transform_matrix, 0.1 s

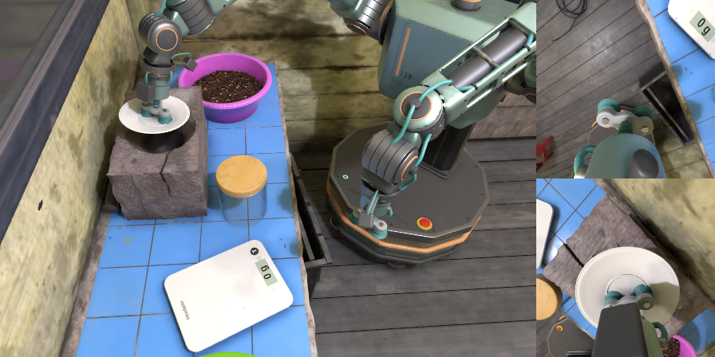R 721 -369 742, 34 4 -94, 26 -96 6, 0. L 604 120 678, 0 0 -100, 0 -100 0, 40. Camera 1067 274 1322, -50 -44 -75, -66 75 0
right matrix: 0.904 0.258 0.341 0.721 0.262 -0.964 0.037 -0.369 0.339 0.056 -0.939 0.742; gripper: 0.000
left matrix: 1.000 0.001 0.000 0.604 0.001 -1.000 0.000 0.120 0.000 0.000 -1.000 0.678; gripper: 0.040

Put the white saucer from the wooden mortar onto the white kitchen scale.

right matrix: 0.900 0.258 0.352 0.728 0.262 -0.964 0.036 -0.347 0.349 0.060 -0.935 0.742
left matrix: 1.000 0.000 0.000 0.603 0.000 -1.000 0.000 0.120 0.000 0.000 -1.000 0.678
